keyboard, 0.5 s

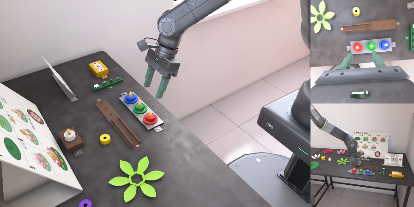R -6 555 716, -29 94 -19, -56 0 83, 60. Camera 668, 0 65 76, 100 0 0

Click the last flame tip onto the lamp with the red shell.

> d3 f2 w12
